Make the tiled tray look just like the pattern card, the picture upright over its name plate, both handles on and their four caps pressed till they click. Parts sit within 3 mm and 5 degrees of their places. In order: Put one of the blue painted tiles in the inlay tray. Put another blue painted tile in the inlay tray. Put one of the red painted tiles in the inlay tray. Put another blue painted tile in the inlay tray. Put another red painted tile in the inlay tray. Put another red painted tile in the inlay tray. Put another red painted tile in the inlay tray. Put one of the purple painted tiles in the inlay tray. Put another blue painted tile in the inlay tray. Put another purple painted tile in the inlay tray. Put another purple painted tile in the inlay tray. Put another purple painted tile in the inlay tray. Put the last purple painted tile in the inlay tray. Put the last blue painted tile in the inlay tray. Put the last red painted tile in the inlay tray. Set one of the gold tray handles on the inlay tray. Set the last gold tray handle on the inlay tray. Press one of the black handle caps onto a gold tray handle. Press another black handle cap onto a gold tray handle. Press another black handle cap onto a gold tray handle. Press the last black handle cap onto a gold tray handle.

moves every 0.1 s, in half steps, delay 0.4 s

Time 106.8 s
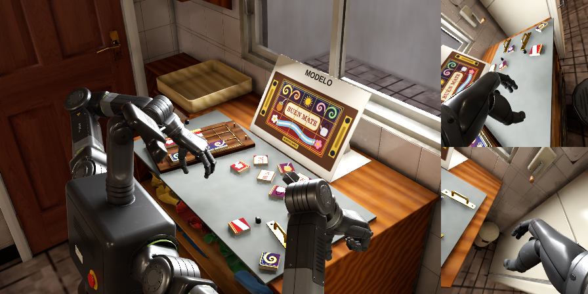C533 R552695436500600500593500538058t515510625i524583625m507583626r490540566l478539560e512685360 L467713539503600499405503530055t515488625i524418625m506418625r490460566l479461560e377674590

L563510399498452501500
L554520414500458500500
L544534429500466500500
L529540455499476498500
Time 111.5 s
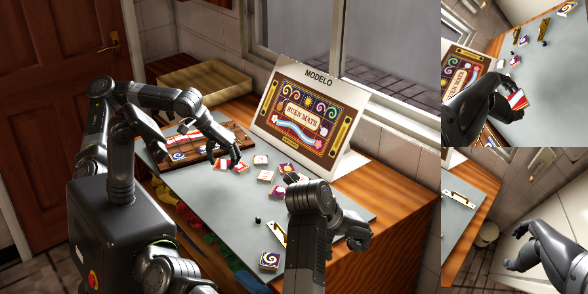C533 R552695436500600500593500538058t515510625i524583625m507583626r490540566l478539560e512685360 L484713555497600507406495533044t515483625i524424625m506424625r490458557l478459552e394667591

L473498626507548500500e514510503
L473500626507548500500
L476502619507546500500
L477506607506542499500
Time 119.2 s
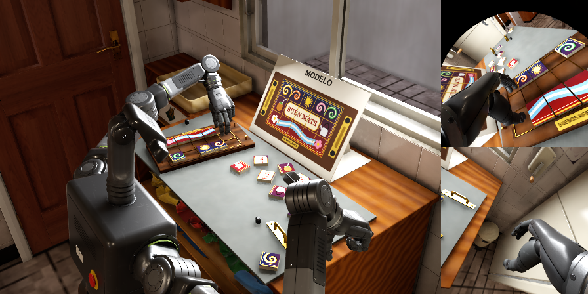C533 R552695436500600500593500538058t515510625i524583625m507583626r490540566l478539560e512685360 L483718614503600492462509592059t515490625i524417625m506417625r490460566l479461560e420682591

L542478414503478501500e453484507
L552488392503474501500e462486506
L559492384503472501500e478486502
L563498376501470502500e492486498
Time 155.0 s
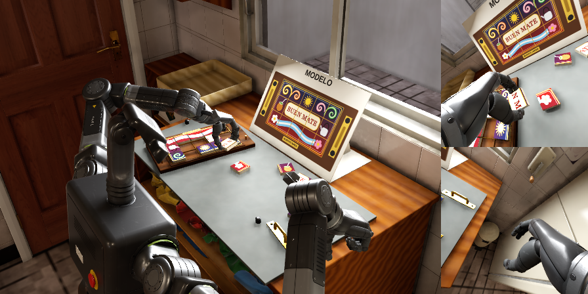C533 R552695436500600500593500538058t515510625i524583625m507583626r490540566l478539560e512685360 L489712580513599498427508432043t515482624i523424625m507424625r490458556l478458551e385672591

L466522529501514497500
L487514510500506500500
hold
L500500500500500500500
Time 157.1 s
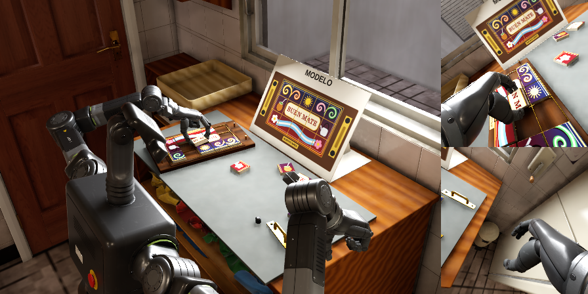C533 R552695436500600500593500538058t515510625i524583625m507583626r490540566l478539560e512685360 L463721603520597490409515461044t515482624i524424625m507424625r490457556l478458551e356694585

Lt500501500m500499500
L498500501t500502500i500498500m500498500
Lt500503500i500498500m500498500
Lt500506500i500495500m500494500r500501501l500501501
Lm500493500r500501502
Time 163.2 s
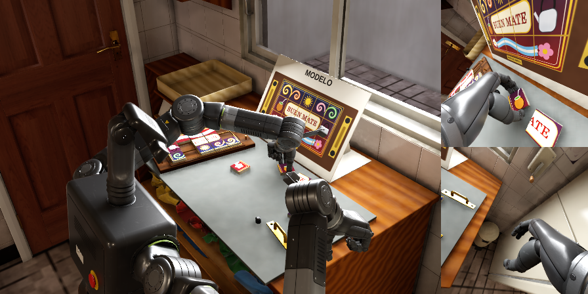C533 R552695436500600500593500538058t515510625i524583625m507583626r490540566l478539560e512684360 L535727561500600500515500401046t515485625i524424626m507424626r490460567l479461560e462671555

L465444535502556503500r500500497
L459466541504566502500r500500497l500500498e418470570
L455486545504572502500r500500497l500500498e408482576
L453494547505576501500e400498578
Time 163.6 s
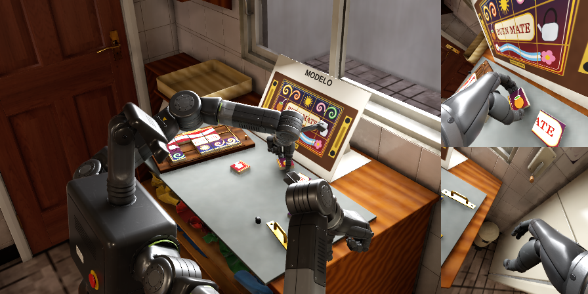C533 R552695436500600500593500538058t515510625i524583625m507583626r490540566l478539560e512684360 L535720562500600500509500400044t515483624i524424625m507424625r490460563l479461557e459666556

L453496547505578501500r500499497l500499498e398512575
L451500548505578501500e398522568
L453498547507576500500
L452498545506578499500
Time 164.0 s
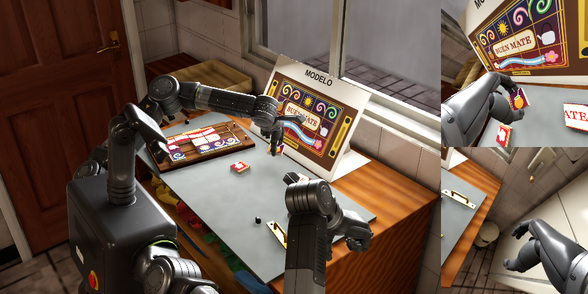C533 R552695436500600500593500538058t515510625i524583625m507583626r490540566l478539560e512685360 L528713569499600503471502404044t515483624i524424625m506424625r490460560l479461554e443660570

L450498546506578499500i499507499r499499499l500499499
L451498548503578498500
L453498547503576498500e428544524
L454498548505576497500r500498499e441544519
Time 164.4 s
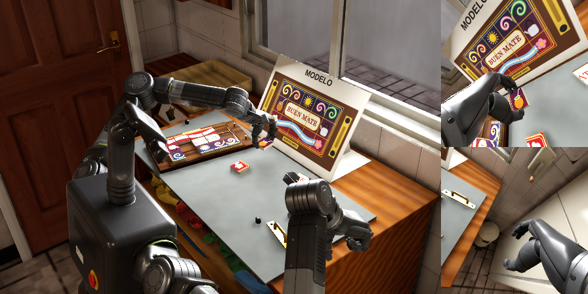C533 R552695436500600500593500538058t515510625i524583625m507583626r490540566l478539560e512685360 L518712580500600508421506439044t515483624i524424625m506424625r490459557l479460552e422663584

L453498547504576495500e457544514
L453500547504574495500e474544511
L453500549504576495500e491540508
L453500549503578493500e510532506
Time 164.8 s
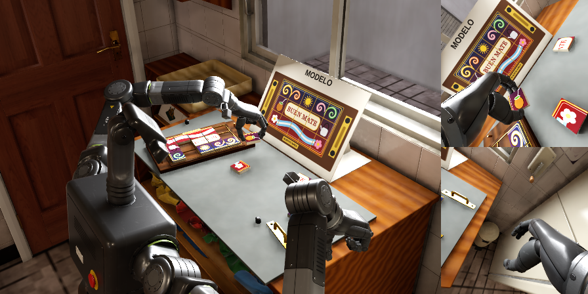C533 R552695436500600500593500538058t515510625i524583625m507583626r490540566l478539560e512685360 L510712588506599510402508482044t515483624i524424625m506424625r490458556l478459551e404673592

L455498545500578493500e529518501
L455498545500578493500
L457506542501572495500
L464514538501564497500
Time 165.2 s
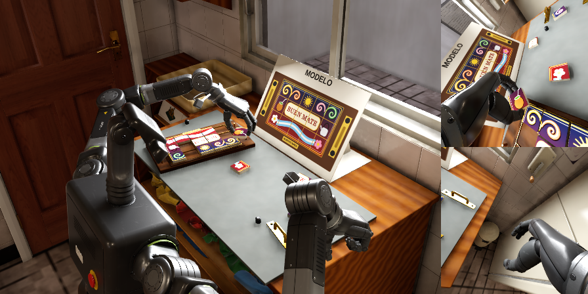C533 R552695436500600500593500538058t515510625i524583625m507583626r490540566l478539560e512685360 L500712599515599507409511541044t515483624i524424625m506424625r490457556l478459551e397682594

L473520525502548499500
L483524515500532500500
L490518506501516502500
hold
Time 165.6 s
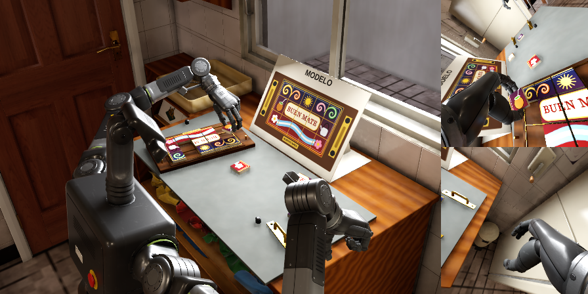C533 R552695436500600500593500538058t515510625i524583625m507583626r490540566l478539560e511684360 L491713608522597498443515581044t515483624i524424625m506424625r490457556l478459551e405685594

hold
hold
hold
hold
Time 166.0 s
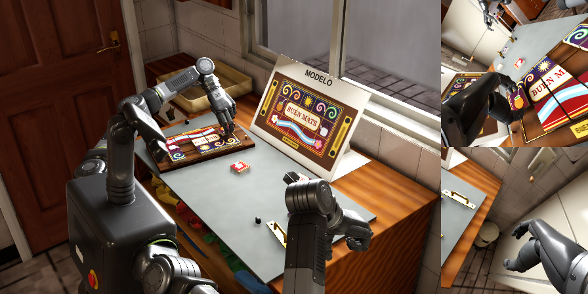C533 R552695436500600500593500538058t515510625i524583625m507583626r490540566l478539560e511685360 L488717612522597492465516592044t515483624i524424625m506424625r490457556l478459551e414687593

hold
L499498498
hold
hold
L498498497
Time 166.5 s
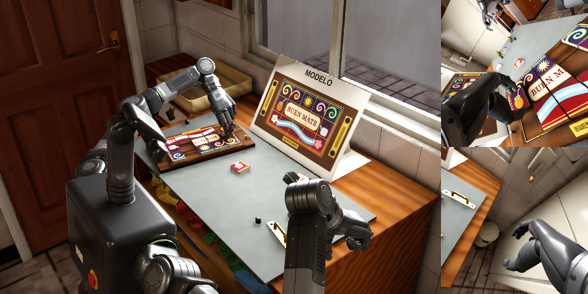C533 R552695436500600500593500538058t515510625i524583625m507583626r490540566l478539560e511685360 L488717612522597493465515592044t515483624i524424625m506424625r490457556l478459551e414687593

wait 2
L497504499
L496510498501498497500
L498514497
L496510498
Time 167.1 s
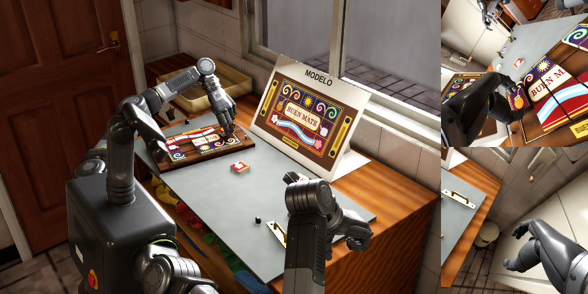C533 R552695436500600500593500538058t515510625i524583625m507583626r490540566l478539560e511685360 L488718612522597493465515592044t515483624i524424625m506424625r490457556l478459551e414687593

L497506499
L497500502
L497498502
hold
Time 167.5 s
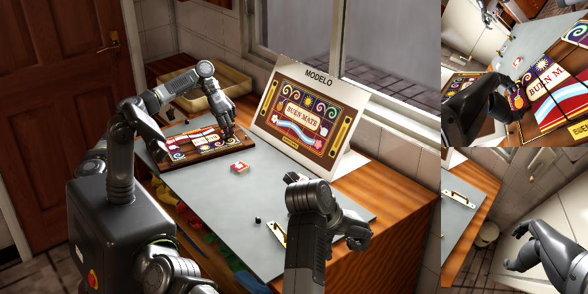C533 R552695436500600500593500538058t515510625i524583625m507583626r490540566l478539560e512685360 L488720612523597493464515592044t515483624i524424625m506424625r490457556l478459551e412688594

L496498500
hold
Lt499488498m501507498l500499500
hold
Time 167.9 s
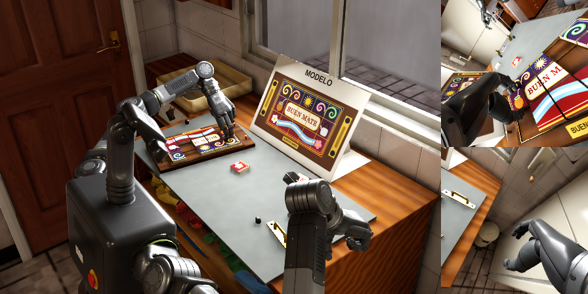C533 R552695436500600500593500538058t515510625i524583625m507583626r490540566l478539560e511685360 L487721612523597493464515592044t515483624i524424625m506424625r490457556l478459551e412689594

hold
Lt500494499i500503499m500504499
Lt501500500i499500500m499500500l500501500
L497500499t500501500i500499500m499499500
Lt500501500i500498500m499498500
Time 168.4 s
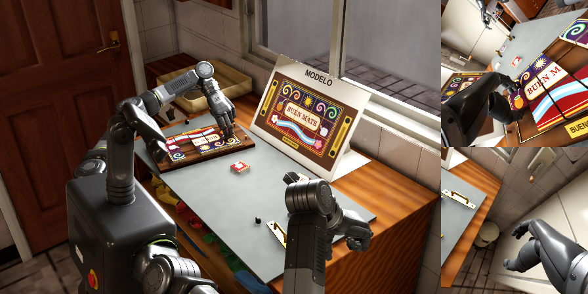C533 R552695436500600500593500538058t515510625i524583625m507583626r490540566l478539560e511685360 L487721612523597493464515592043t515483624i524424625m507424625r490457556l478458551e411689594

Lt500502500i500498500m500498500
Lt500503500i500497500m500497500
Lt500505500i500494500m500495500r500502504l500500502
Li500493500r500501503l501501503
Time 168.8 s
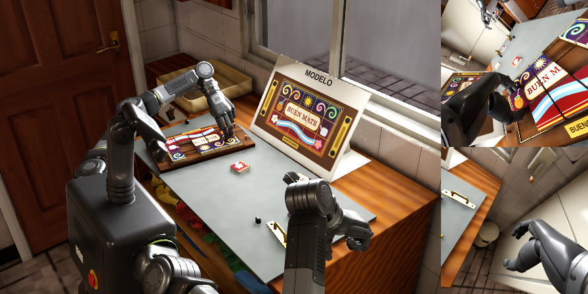C533 R552695436500600500593500538058t515510625i524583625m507583626r490540566l478539560e511685360 L487721612523597493464515592047t515484624i523423625m506423625r490457556l478459551e411689594

Li500496500r500502507l501502506
Lr500501504
Li500501500r500500504l500500503
L498494501r500500502l500500502
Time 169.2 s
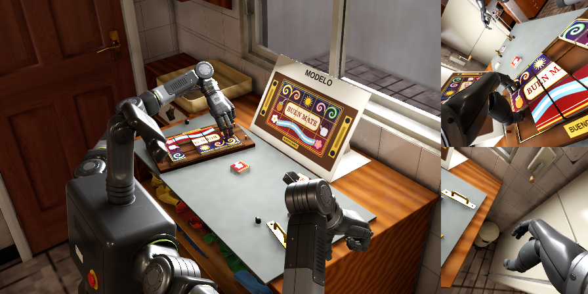C533 R552695436500600500593500538058t515510625i524583625m507583626r490540566l478539560e512685360 L487721612523597493464515592053t515487624i523420625m506419625r490457556l478459551e411689594

L498492501r500500502
L499490498l501500502
L499492498r500500502
Lr500501501l501500501
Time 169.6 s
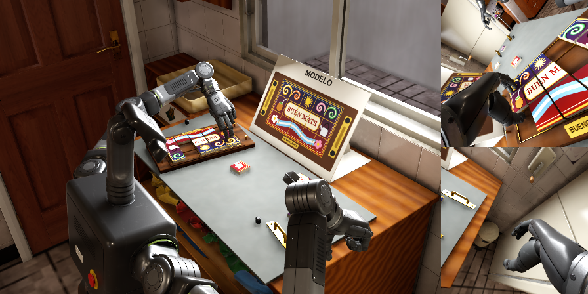C533 R552695436500600500593500538058t515510625i524583625m507583626r490540566l478539560e512685360 L487721612523597493464515592058t515490624i523416625m506417625r490459563l478460557e411689594

Lr500501501
hold
hold
L506482490501494502500t500503500i500498500m500497500
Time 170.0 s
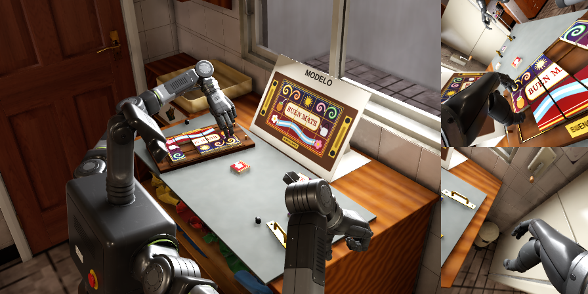C533 R552695436500600500593500538058t515510625i524583625m507583626r490540566l478539560e511685360 L487720612523597493464515592058t515490624i523416625m506417625r490459565l479461559e412688594

L514470477499482503500
L537470452500462504500e466482506
L557482428501444506500e456482505
L574488409501430509500e466478502
L581492401500424507500e487474498
L581498401497424507500e508462493
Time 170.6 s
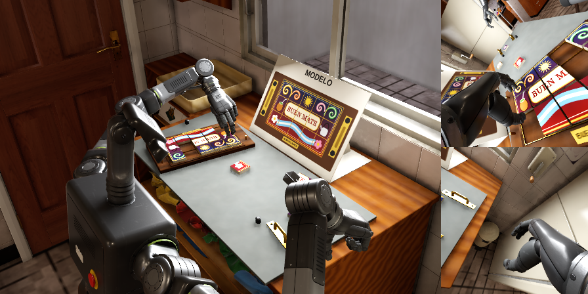C533 R552695436500600500593500538058t515510625i524583625m507583626r490540566l478539560e511685360 L489717611522597494459514590062t515491624i523415625m506415625r490460566l479461560e410687594

L579496406496426505500e529442485
L577498410496428505500
L573496412496430505500
L573498412494430506500
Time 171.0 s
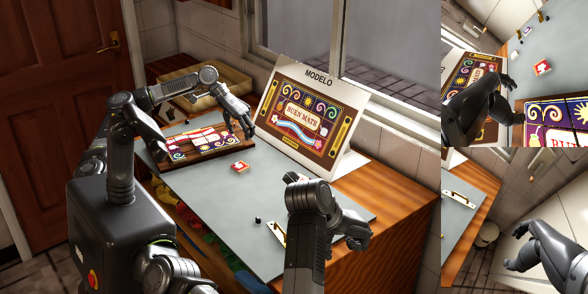C533 R552695436500600500593500538058t515510625i524583625m507583626r490540566l478539560e512685360 L500715597517599503428510568063t515492624i523415625m506414625r490460566l479461560e404683594

L578496412494428506500e602428437
L581498410493424504500e614430418
L584498406494422501500e624442400
L577504410494426501500e621466395
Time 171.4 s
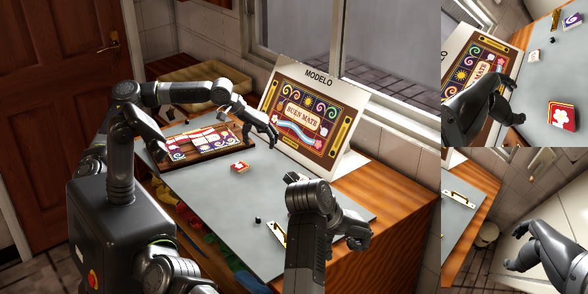C533 R552695436500600500593500538058t515510625i524583625m507583626r490540566l478539560e512684360 L518715576508599507402506518063t515492624i523415625m506414625r490460566l479461560e413671590

L567518421494434501500e607488399
L549532441496450500500
L527538467497472499500
L508530490499488498500
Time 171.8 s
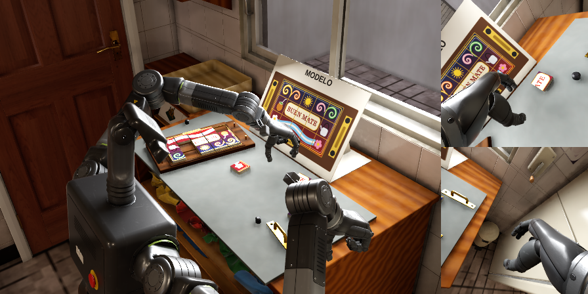C533 R552695436500600500593500538058t515510625i524583625m507583626r490540566l478539560e512685360 L534715558501600504406502466063t515492624i523415625m506414625r490460566l479461560e436657574

hold
hold
hold
hold
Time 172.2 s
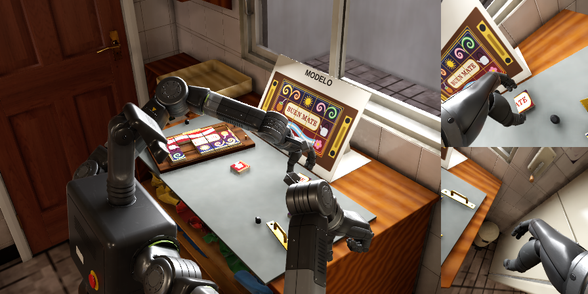C533 R552695436500600500593500538058t515510625i524583625m507583626r490540566l478539560e512684360 L545721545499600500424500436063t515492624i523415625m506414625r490460566l479461560e453657559

L500514500t500496500i500503500m500502500
L501528502t500491500i500509500m500508500
L499524503t500498500i500503500m500505500
Lt501494500i500502500r500500499l500500499
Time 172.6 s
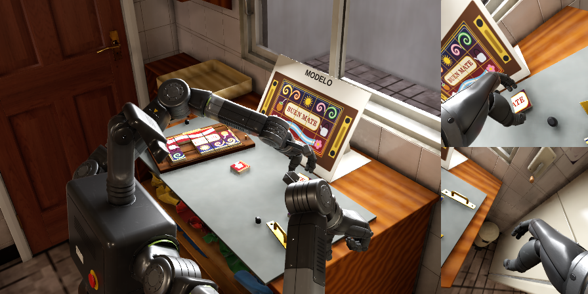C533 R552695436500600500593500538058t515510625i524583625m507583626r490540566l478539560e512684360 L545723545500600500425500434063t515492624i523415625m506414625r490460566l479461560e454658558

Lt500499500i500502500m500502500r500500501l500501500
Lt500496500i500505500m500505500l500500501
Lt500496500r500500501l500500501
Lt500496500i500504500m500504500
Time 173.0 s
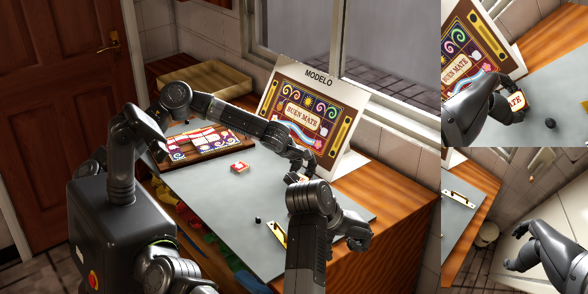C533 R552695436500600500593500538058t515510625i524583625m507583626r490540566l478539560e512684360 L546727545500600500425500434052t515487624i523421625m506420625r490460566l479461560e455660559

Lt500498500i500501500m500501500r500500499
L497494499t500493499i500502500m500503499r500500498l500500498
L494480501500502500500t501488498i500504499m500505498r500500497l501500497
L489460504499506498500t501487498i500505499r500500497
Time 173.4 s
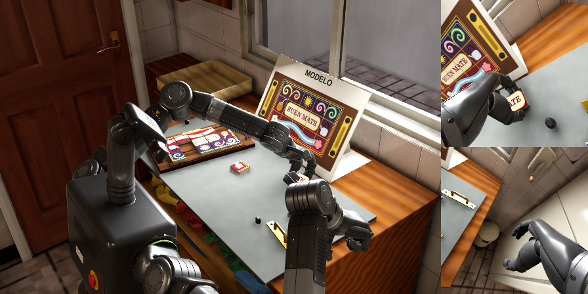C533 R552695436500600500593500538058t515510625i524583625m507583626r490540566l478539560e512684360 L546727545500600500425500434047t515485624i523423625m506423625r490460566l479461560e455660559

L473442516497514499500t501487498i499507499m500507498r500500497l501499497e462472523
L453436526496526500500m500507499r500500497
L431446541494540501500r500500497l500500498
L413462549494550501500r500500497l500500498
L399480560494558501500e383526593
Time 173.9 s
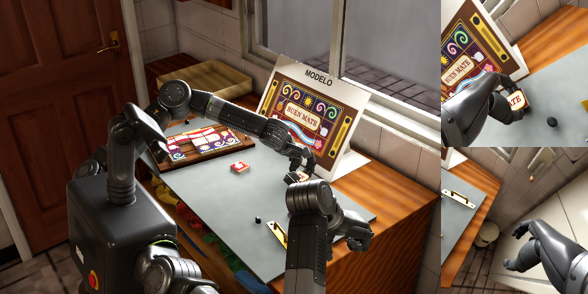C533 R552695436500600500593500538058t515510625i524583625m507583626r490540566l478539560e512684360 L545723545500600500424500436044t515483624i524424625m506424625r490460564l479461558e453659560

L391490563492564502500r500499497l500499498e377542587
L389498564491566505500e384554574
L389500564492566507500
L391500563494566506500r499499498l500499498
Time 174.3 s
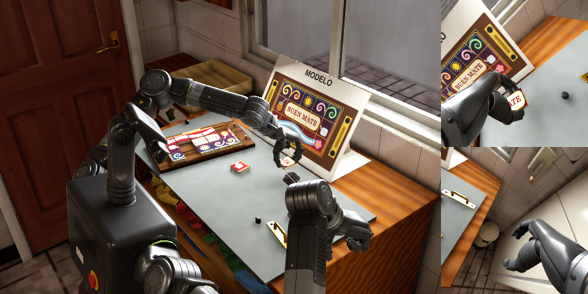C533 R552695436500600500593500538058t515510625i524583625m507583626r490540566l478539560e512684360 L535714551499600497412498452044t515483624i523424625m506424625r490460561l479460555e437656573

L388500562494568506500
L388498562493566509500
L389498564494566510500t500487498r500498499e446534511
L391500563496566509500e457522507
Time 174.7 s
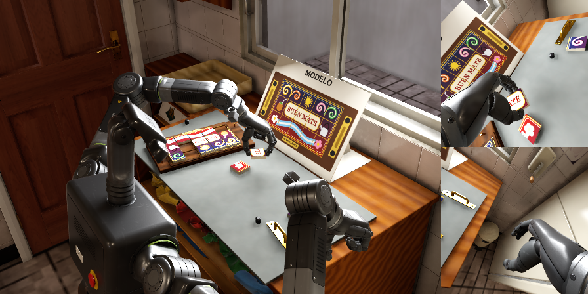C533 R552695436500600500593500538058t515510625i524583625m507583626r490540566l478539560e512685360 L511712565494600494400494500044t515483624i523424625m506424625r490459558l479459553e413666588

L391500560496566509500e467518503
L390500558498566508500e474516504
L396504555499564510500e480514502
L405508552501558509500e485510502
